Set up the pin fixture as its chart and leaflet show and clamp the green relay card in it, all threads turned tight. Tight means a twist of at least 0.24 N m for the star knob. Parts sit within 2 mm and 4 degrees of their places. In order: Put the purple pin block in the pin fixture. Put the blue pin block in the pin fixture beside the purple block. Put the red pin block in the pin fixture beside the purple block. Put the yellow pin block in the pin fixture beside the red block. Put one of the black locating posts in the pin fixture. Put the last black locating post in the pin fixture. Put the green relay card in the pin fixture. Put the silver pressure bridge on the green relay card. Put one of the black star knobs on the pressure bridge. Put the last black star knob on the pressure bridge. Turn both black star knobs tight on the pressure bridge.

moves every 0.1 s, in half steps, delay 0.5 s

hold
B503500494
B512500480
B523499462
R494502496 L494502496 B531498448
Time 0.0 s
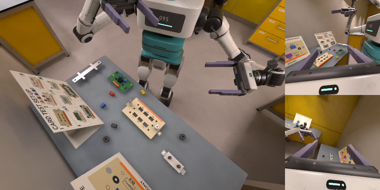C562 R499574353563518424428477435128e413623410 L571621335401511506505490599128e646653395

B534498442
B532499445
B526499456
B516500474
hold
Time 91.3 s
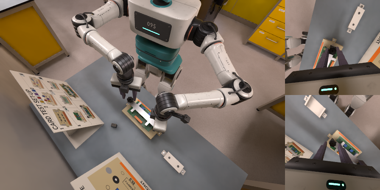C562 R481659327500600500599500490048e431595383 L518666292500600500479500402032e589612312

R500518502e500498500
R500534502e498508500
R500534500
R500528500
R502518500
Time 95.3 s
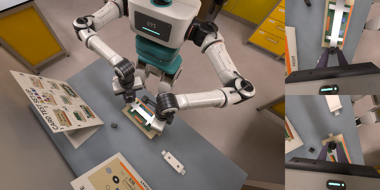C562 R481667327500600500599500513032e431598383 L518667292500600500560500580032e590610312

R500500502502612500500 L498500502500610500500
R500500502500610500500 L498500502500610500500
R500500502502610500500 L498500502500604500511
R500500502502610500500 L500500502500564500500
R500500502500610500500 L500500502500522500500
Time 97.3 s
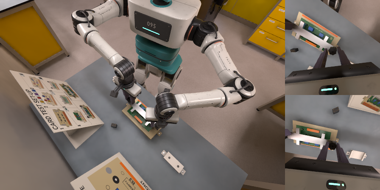C562 R481667327501600500438501578032e432591384 L518667292500600500599500514043e590610312

R500500500500522500500 L500500500500390500500
L500500500498390500500
L500500500498390500500
L500500500500390500500
R500500500500492500500 L500500500500390500500e502496500
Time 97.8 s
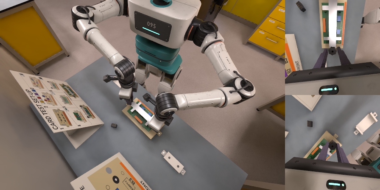C562 R481667327500600499530500595032e433587384 L518667292500600500538500593043e589610312

R500500500500454500500 L500500500500390500500
R500500502500412500500 L500500500500390500500
R500500500500394500500 L500500500500388500500
R500500500500390500500 L500500500500390500500
R500500500500390500500 L500500500500390500500
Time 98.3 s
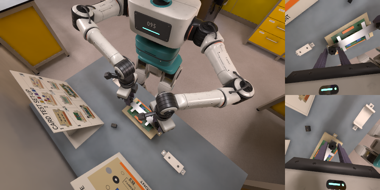C562 R481667327500600499533501594043e433587384 L518667292500600500439500579043e589611312

R498500500500390500500 L500500500500390500500
R498500500500390500500 L500500500500390500500
R500500500500390500500 L500500500500390498500
R500500500500390500500 L500500500500390498500
R500500500500390500500 L500500500500398500486e500498500
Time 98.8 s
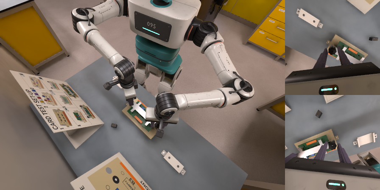C562 R481667327501600500451500587043e432591384 L518667292500600500401500487043e590612312

R500502500500390498500 L500500500500436500500
R500500500500390498500 L500500500500476500500
R500500500500390500500
R500500500500390500500
R502500500500390500500 L500500500500502500496
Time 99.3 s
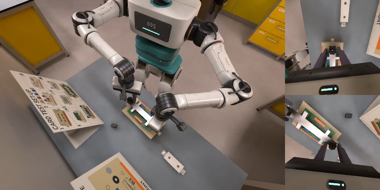C562 R481667327500600501400500501043e432594383 L518667292500600500461500408043e589612312

R500500500498390500500 L500500500500508500500
R500500500500388500500 L500500500500546500500
R498500500500390500500 L500500500500588500500
R500500500500390500500 L500500500500608500500
R500500500500390500500 L500500500500610500500
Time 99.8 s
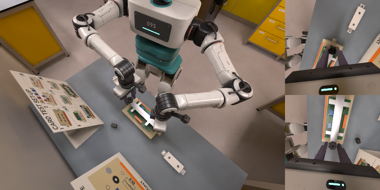C562 R481667327500600501448501414043e432596383 L518667292500600500479500402032e589612312

R502500500500390500500 L500500500500610500500
R500502500500390500500 L500500500500610500500
R500502500500390500500 L500500500500610500500
R500500500500390500500 L498500500500610500500
R500500500500390500500 L498500500500610500500
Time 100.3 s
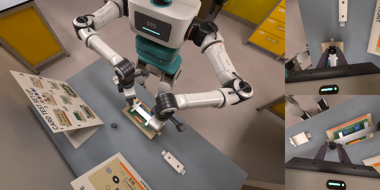C562 R481667327500600500548500413043e431598383 L518667292500600500424500436032e589612312

R500500500500398500500 L498500500500604500500
R500500500500436500500 L498500500500566500500e502494500
hold
R498500500500496500500
hold
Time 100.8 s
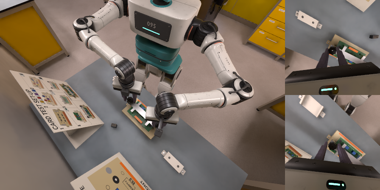C562 R481667327500600500600500498043e431600383 L518667292500600500406500533032e590612312

R500500500
R500500500500502500486 L498500500500508500500
L498500500500546500500
L498500500500586500500
L498500500500606500500
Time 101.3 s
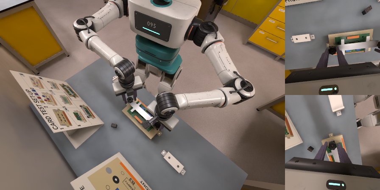C562 R481667327500600500593500537043e431600383 L518667292500600500426500567032e590611312

L498500500500610500500
R500500500500500500496 L496500500500610500500
R500500500500506500500 L496500500500610500500
R500500500500546500500 L496500502500612500500
R500500500500588500500 L498500502500612500500
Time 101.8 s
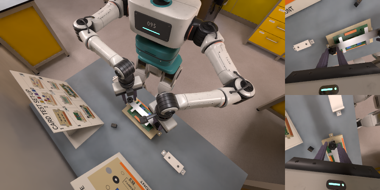C562 R481667327500600500593500536032e431600383 L518667292500600500461500592032e590611312

R500500500500606500500e504488498 L498500502500610500500
R500500500500610500500 L498500502500610500500e502494500
R500500500500610500500 L498500502500612500500
R498500500502610500500 L498500502500612500500
R498500500502610500500 L498500502500610500500
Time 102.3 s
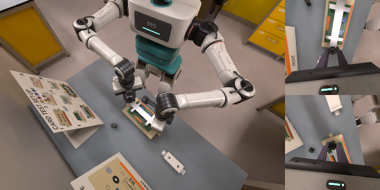C562 R481667327500600500599500512032e431600383 L518667292500600500560500580032e590611312

R498500500500610500500 L498500502500610500500
R498500500500612502500 L498500502500610500500
R498500502502612502500 L500500502500602500512
R498500502500610500500 L500500502500564500500
R498500502500610500500 L500500502500524500500
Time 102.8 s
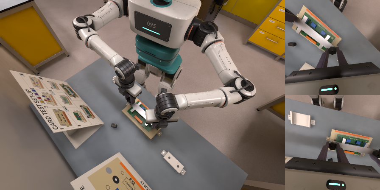C562 R481667327500600500562500421032e431597383 L518667292500600500599500488032e590610312

R498500502502610500500
R498500502502610500500
R498500502502610500500
R500500502502610500500 L500500500500492500500
R500500502502610500500 L500500500500452500500
